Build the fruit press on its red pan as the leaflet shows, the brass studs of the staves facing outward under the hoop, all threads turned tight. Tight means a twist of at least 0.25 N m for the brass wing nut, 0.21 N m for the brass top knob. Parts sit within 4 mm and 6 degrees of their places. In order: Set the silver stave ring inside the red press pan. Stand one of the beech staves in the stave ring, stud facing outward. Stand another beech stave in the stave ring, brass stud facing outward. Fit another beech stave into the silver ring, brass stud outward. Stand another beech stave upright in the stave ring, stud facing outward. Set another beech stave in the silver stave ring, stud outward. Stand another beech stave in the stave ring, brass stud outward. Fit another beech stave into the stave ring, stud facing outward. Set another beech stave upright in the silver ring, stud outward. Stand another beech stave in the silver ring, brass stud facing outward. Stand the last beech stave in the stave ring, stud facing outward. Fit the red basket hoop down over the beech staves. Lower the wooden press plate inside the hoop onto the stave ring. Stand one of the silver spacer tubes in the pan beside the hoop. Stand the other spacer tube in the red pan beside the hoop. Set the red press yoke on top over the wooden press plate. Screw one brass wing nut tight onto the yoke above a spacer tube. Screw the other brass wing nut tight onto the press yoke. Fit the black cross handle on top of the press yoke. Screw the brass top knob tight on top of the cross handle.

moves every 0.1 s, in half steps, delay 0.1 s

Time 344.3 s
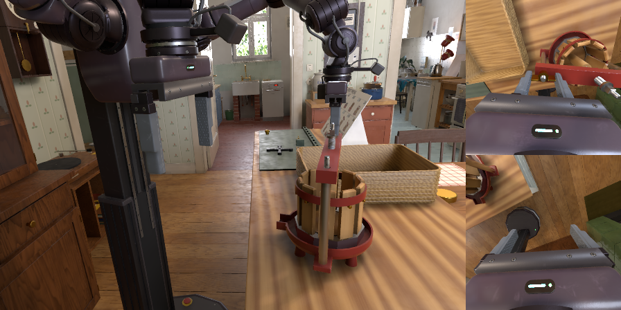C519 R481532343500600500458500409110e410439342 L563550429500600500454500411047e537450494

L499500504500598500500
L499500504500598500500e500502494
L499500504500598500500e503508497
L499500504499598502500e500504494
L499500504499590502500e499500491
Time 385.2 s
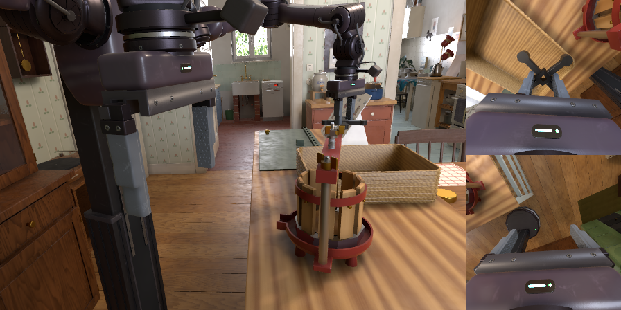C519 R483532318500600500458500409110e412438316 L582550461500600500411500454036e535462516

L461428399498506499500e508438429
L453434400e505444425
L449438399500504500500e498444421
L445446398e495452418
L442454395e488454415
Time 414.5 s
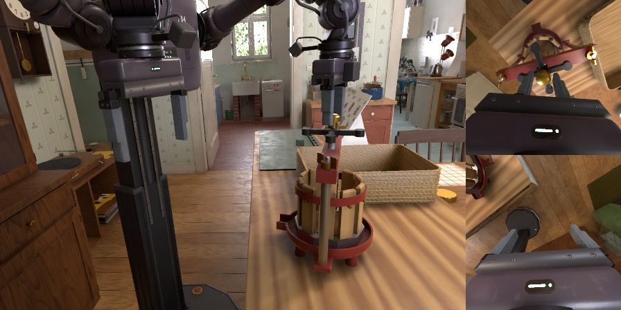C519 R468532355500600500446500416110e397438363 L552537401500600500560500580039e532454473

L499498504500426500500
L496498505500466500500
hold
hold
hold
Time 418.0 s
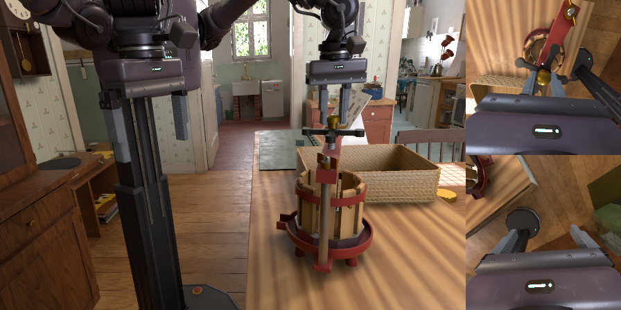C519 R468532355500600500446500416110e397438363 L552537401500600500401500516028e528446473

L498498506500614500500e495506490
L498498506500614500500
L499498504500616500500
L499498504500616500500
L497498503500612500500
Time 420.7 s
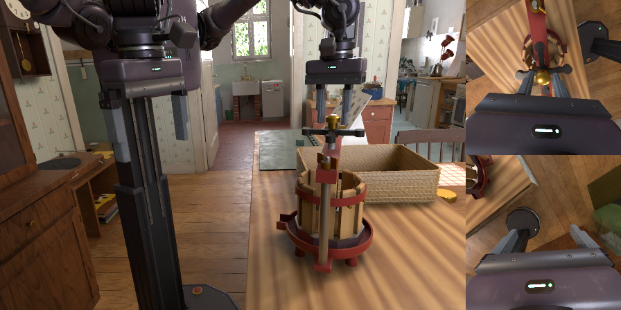C519 R468532355500600500446500416110e397438363 L552537401499600501411499546038e529449473

L496500505501386498500e503518492
L497498503500386500500e498508495
L499498504498386499500e498504495
L499498504500386500500e496504494
L497498503500386500500e494504492
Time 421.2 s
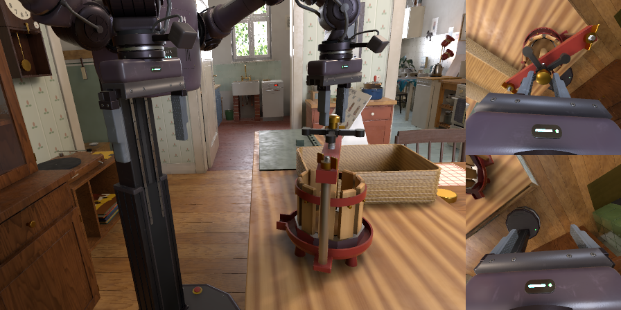C519 R468532355500600500446500416110e397438363 L552537401500600500418500442038e531452473

L497500503500384500500e494504492
L499500504500386500500e496506492
L501498504500386500500e496504492
L499498504500386500500e494504492
L499498504500386500500e493504489
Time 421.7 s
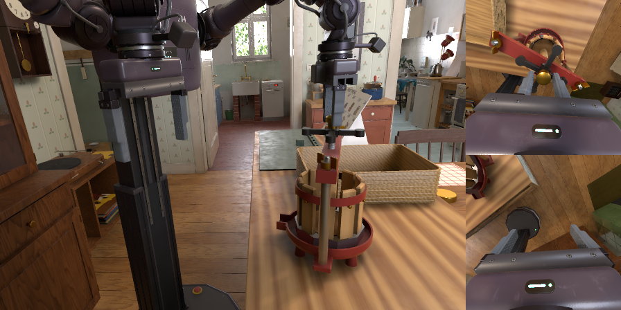C519 R468532355500600500446500416110e397438363 L552537401500600500514500401038e531452473

L499498504500386500500e495506490
L499498504500386500500e494504492
L498500506500384500500e495506490
L498500506500384500500e495506490
L501498504500386500500e495508490
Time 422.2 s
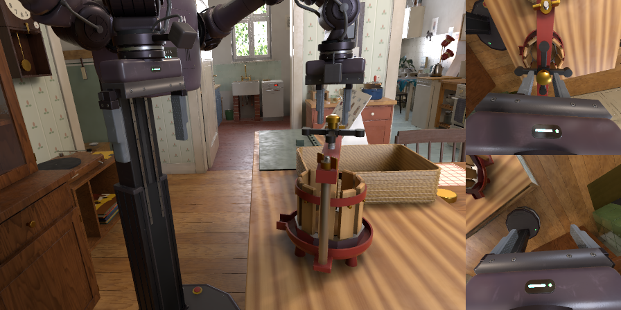C519 R468532355500600500446500416110e397438363 L552537401500600500595500468038e531452473

L501498504500386500500e493504489
L498500506500386500500e493502491
L498500506500386500500
L498498506500388500500e503522492
L500498506500396500500
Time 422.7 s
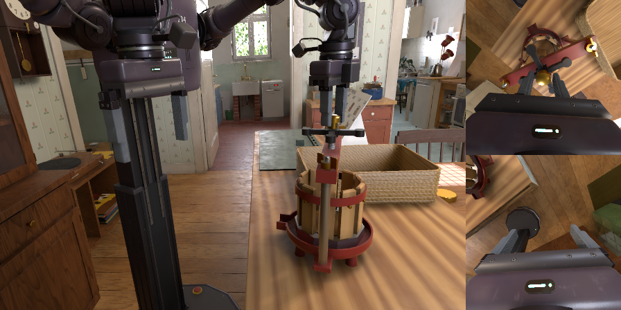C519 R468532355500600500446500416110e397438363 L552537401500600500572500570038e531453472

L500500506500406500500
L498500506500436500500
L498498506500474500500
hold
hold
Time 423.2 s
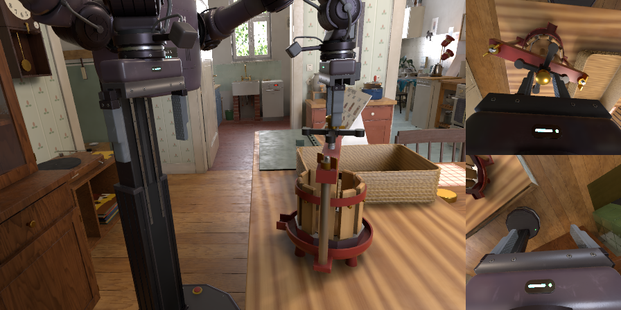C519 R468532355500600500446500416110e397438363 L552537401500600500510500599038e533457472

L498500506500502500461
hold
hold
L499498504
hold
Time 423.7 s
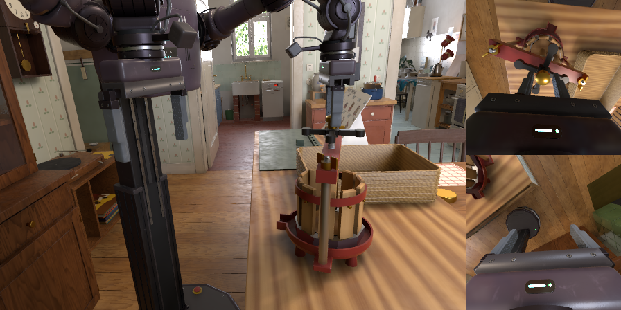C519 R468532355500600500446500416110e397438363 L552537401500600501511499599033e533457472

hold
L498498506500514500500
L498498506500558500500e487482493
L499498504498598499500
L498498506500612500500
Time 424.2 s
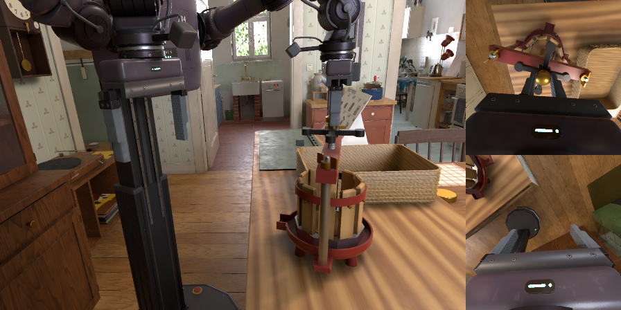C519 R468532355500600500446500416110e397438363 L552537401500600500530500595028e532455472

L496498505500614500500
L496498505500614500500
L496498505500614500500e481476493
L496498505500614500500
L496498505500614500500e489494494
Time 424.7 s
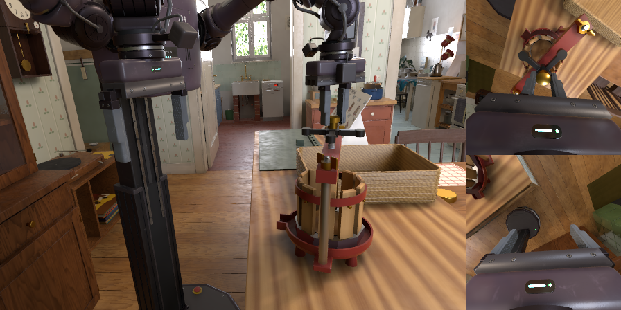C519 R468532355500600500446500416110e397438363 L552537401500600500598500517028e529448473

L496498505500614500500e498506495
L496498505499614502500e498506493
L496498505499614502500e496504492
L496498505500614500500e494504492
L497498508500614500500e496506492
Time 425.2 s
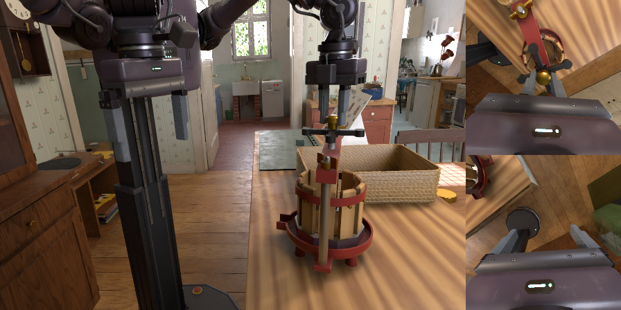C519 R468532355500600500446500416110e397438363 L552537401500600500560500420028e528447473

L497498508500616500500e496506492
L497498508500616500500e495504490
L497498508500614500500e497506490
L497498508500614500500e495506490
L498498506500614500500e495508490
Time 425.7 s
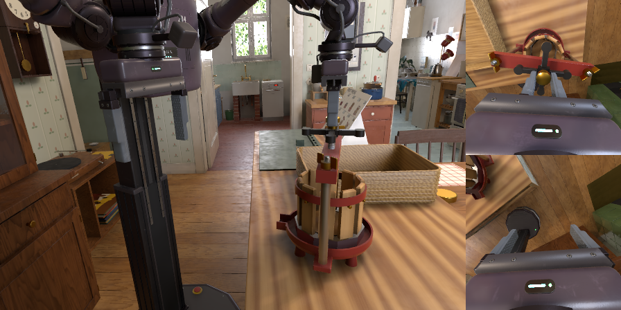C519 R468532355500600500446500416110e397438363 L552537401500600500456500410028e528446473

L498498506500614500500e495508490
L498498506500614500500e493504489
L498498506500614500500e495506490
L498498506500614500500e495508490
L498498506500616500500e495508490
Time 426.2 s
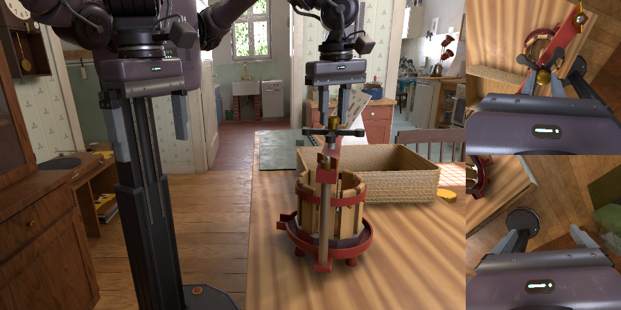C519 R468532355500600500446500416110e397438363 L552537401500600500400500498028e528446473

L498498506500616500500e495506490
L498498506500614500500e493504489
L498498506500614500500
L498498506500616500500
L498498506500612500500
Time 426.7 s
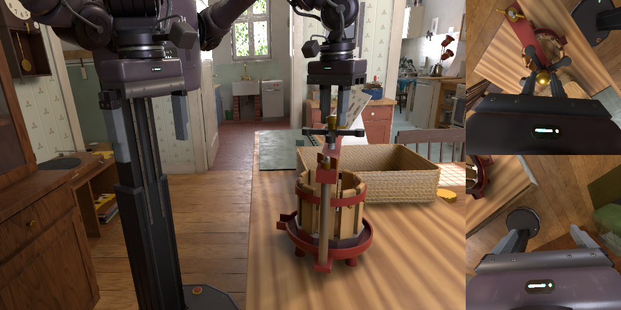C519 R468532355500600500446500416110e397438363 L552538401500600500453500588028e527445472

L499498504500604500500
L499498504500596500500
L498498506500564500500
L498498506500524500500
hold
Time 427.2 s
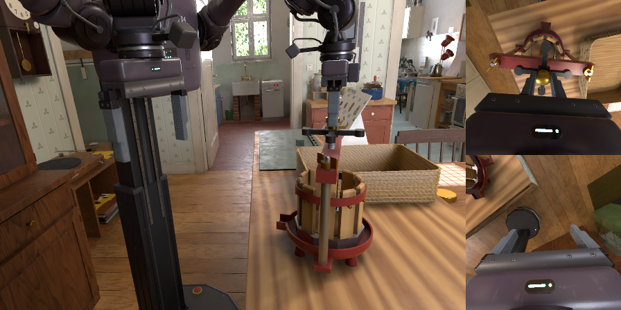C519 R468532355500600500446500416110e397438363 L552538401500600500540500592028e521439471

hold
L498498506500498500510
hold
hold
hold
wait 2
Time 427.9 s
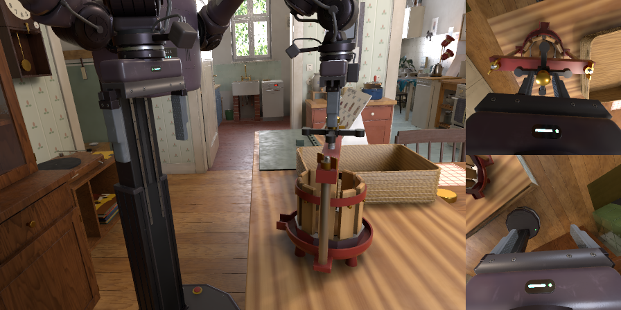C519 R468532355500600500446500416110e397438363 L552538401500600500541500591038e521439471

L499500502500482500500
L499500502500438500500
L501498504500400500500
L500498506500386500500
L500498506500386500500e526538499
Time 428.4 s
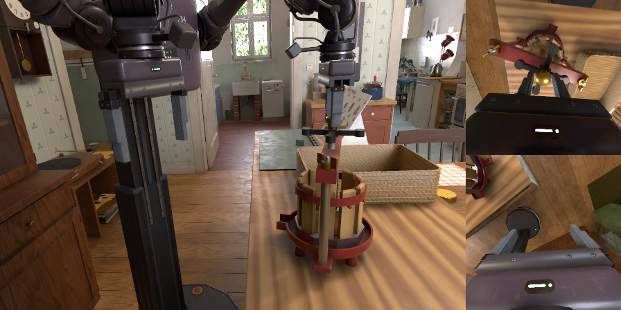C519 R468532355500600500446500416110e397438363 L552538401500600501499499600038e523441472

L498498506500386500500
L498500506501386498500
L496500505501386498500
L496498505500386500500
L498498506500386500500
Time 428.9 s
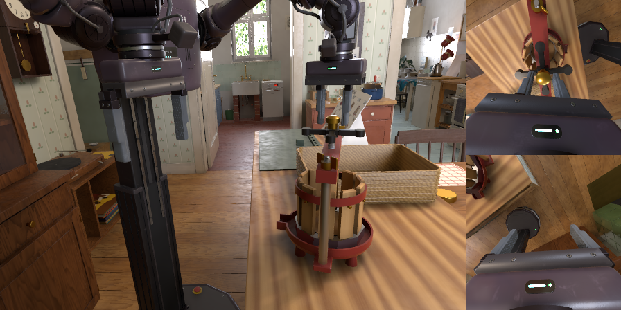C519 R468532355500600500446500416110e397438363 L552538401500600501410500544038e529449472

L499500504500386500500e501516496
L499500504500386500500e496504494
L497498503500386500500e496504494
L497498503501386498500e496506494
L496498505501386498500e496506492
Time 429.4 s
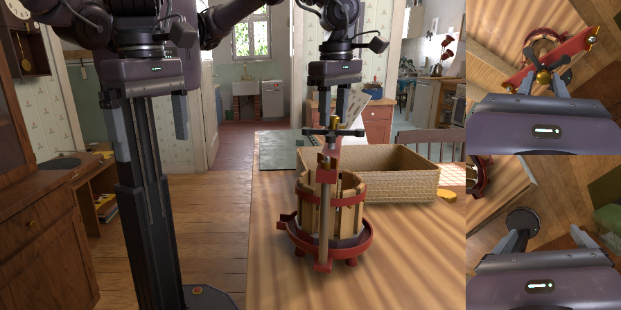C519 R468532355500600500446500416110e397438363 L552538401499600500427499432038e531452473

L497498503500386500500e496502494
L499500504500386500500e495502496
L499500504500386500500e494504492
L499498504500384500500e496508492
L499498504500384500500e496508492
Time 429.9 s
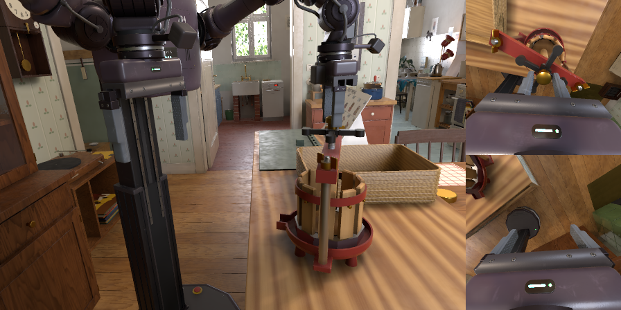C519 R468532355500600500446500416110e397438363 L551538401500600500527500404038e531452473

L499498504500386500500e494504492
L501498504500386500500e493502491
L501500504500386500500e494504492
L499500504500386500500e494506492
L499498504500384500500e494506492
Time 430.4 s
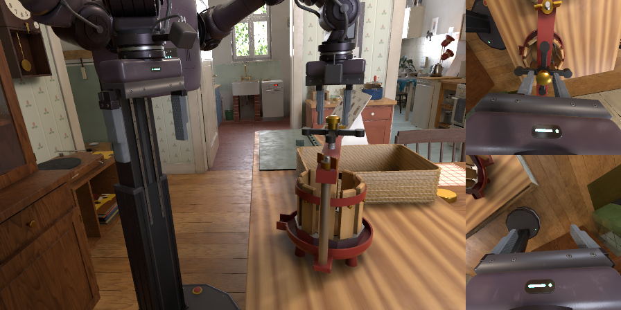C519 R468532355500600500446500416110e397438363 L552538401500600500595500470038e531452473

L498498506500384500500e494504492
L498498506500386500500e494502492
L500500506500386500500
L500498506500386500500e503524491
L500500506500386500500
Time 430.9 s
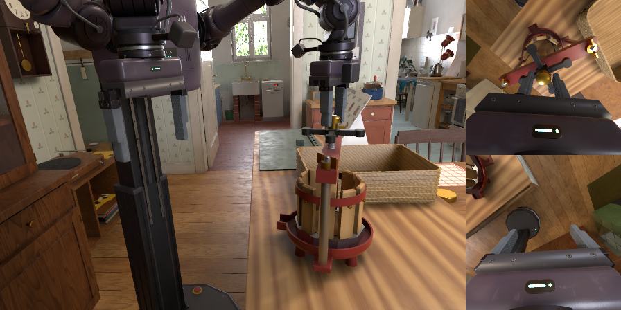C519 R468532355500600500446500416110e397438363 L552537401500600500570500571038e531453473

L500500506500404500500
L498500506500448500500
L498498506
hold
hold
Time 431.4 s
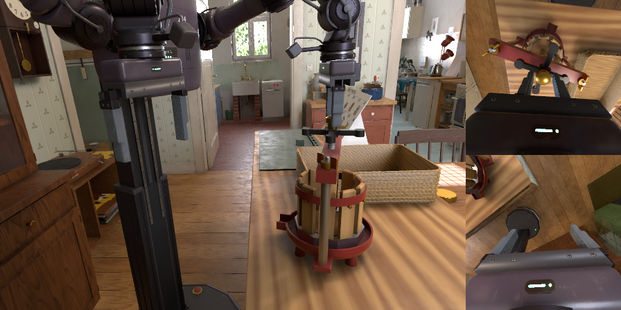C519 R468532355500600500446500416110e397438363 L552538401500600500510500599038e533457472

L498498506500500500461
hold
L499500504
hold
hold
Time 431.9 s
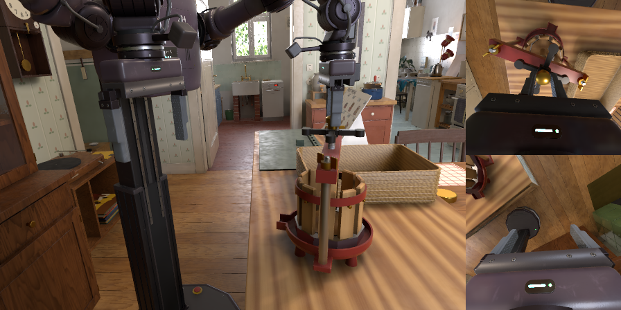C519 R468532355500600500446500416110e397438363 L552537401500600500510500599029e533457472

hold
L498500506500520500500
L498500506500564500500e486480493
L499500504500600500500
L499500504500614500500
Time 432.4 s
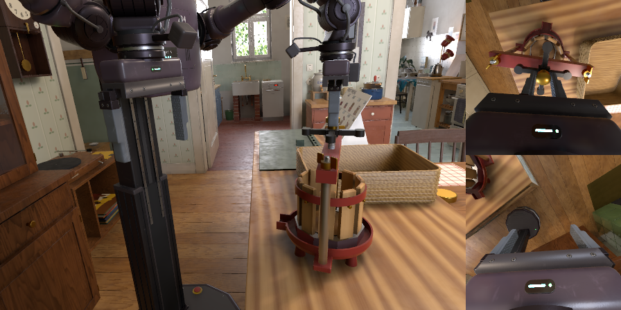C519 R468532355500600500446500416110e397438363 L552537401500600500542500591028e532455472

L498500506500616500500
L496500505500616500500
L496500505500616500500
L496500505500616500500
L496500505500616500500e489492494
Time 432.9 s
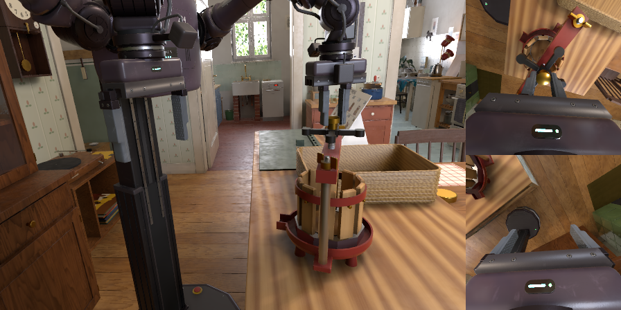C519 R468532355500600500446500416110e397438363 L552538401500600500600500491028e528447472

L496500505500614500500e496502494
L496500505500616500500e498504495
L496500505500616500500e496504494
L496500505500614500500e496504494
L498500506500614500500e496504494
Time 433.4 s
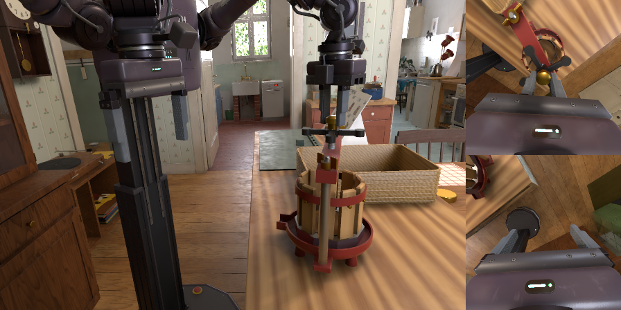C519 R468532355500600500446500416110e397438363 L552538401500600500537500407028e528446473

L497500508500616500500e496502494
L497500508500616500500e496504492
L497500508500616500500e497506490
L497500508500616500500e497506490
L497500508500616500500e497506490
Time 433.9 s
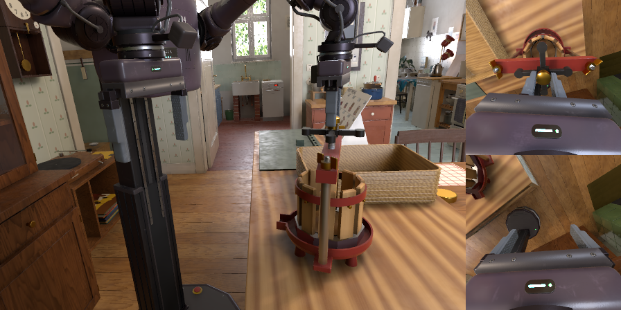C519 R468532355500600500446500416110e397438363 L552538401500600500442500419028e528446473

L498500506500616500500e497510490
L498500506500616500500e496510488
L498500506500614500500e496510488
L498500506500614500500e497510490
L498500506500616500500e495506490
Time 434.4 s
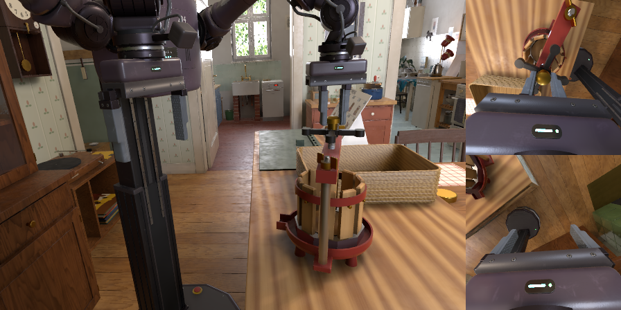C519 R468532355500600500446500416110e397438363 L552538401500600500401500516028e528446473

L498500506500616500500e497508490
L498500506500616500500
L498500506500616500500e483492488
L498500506500614500500
L498500506500596500500
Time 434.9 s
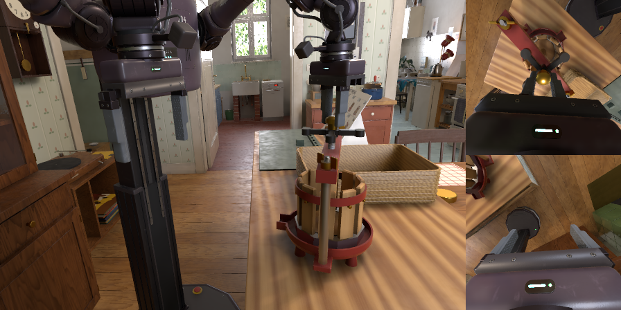C519 R468532355500600500446500416110e397438363 L552538401500600500470500595028e526444472

L498500506500554500500
hold
hold
L498500506500504500531
hold
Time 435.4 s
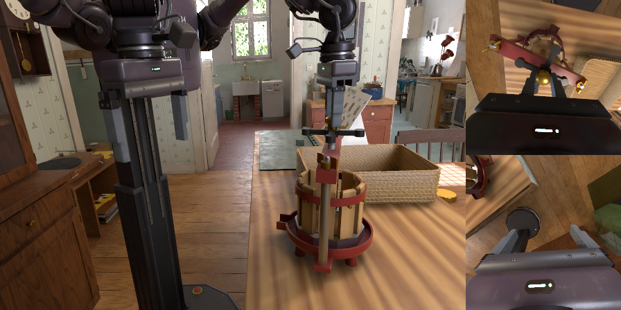C519 R468532355500600500446500416110e397438363 L552538401500600500503500600028e524442472

hold
hold
hold
hold
L499496502
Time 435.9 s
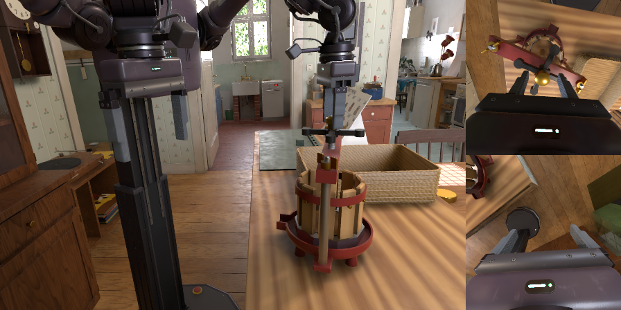C519 R468532355500600500446500416110e397438363 L552538401500600500504500600059e524442472

L499486502
L501472504
L504452512
L509440522
L521448542
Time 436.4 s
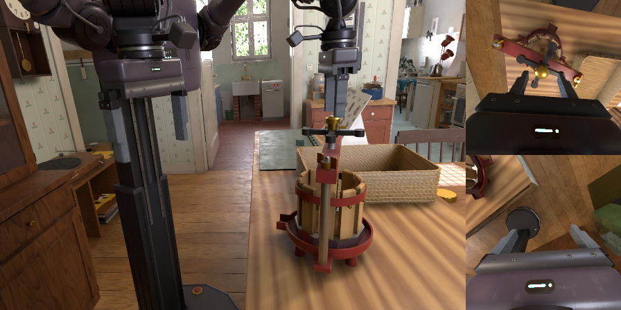C519 R468532355500600500446500416110e397438363 L553530402500600500504500600059e523438473

L534466561
L540476572
L542480572
L541482570
L536482566
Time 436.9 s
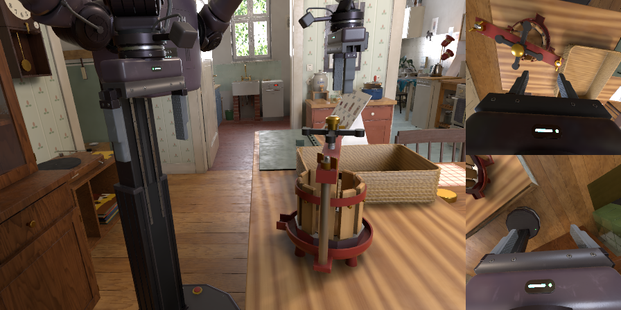C519 R468532355500600500446500416110e397438363 L563522418500600500504500600059e526430486

L530484553
L520488539
L509494522
L503498510
hold
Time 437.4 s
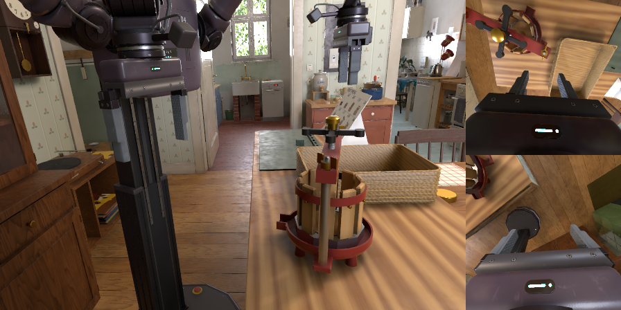C519 R468532355500600500446500416110e397438363 L569519429500600500504500600059e527426494

hold
hold
hold
hold
L499498504
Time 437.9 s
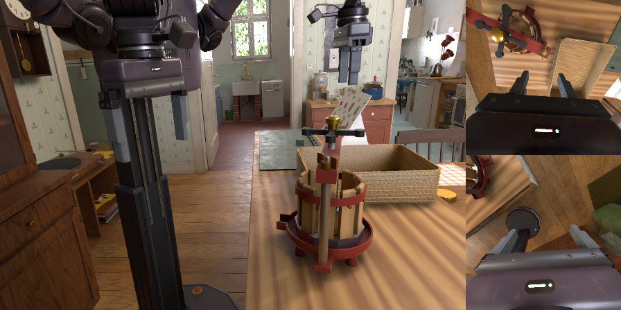C519 R468532355500600500446500416110e397438363 L569519428500600500504500600059e527426494

hold
hold
hold
hold
hold
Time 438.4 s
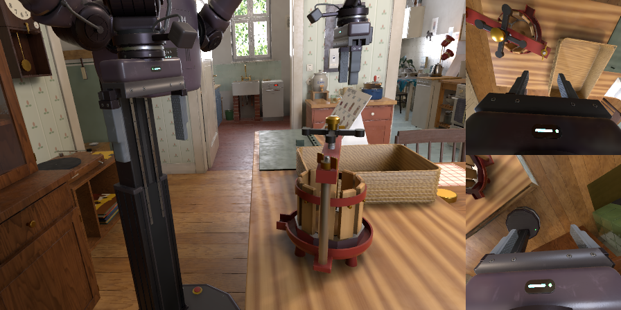C519 R468532355500600500446500416110e397438363 L569519428500600500504500600059e527426494

done
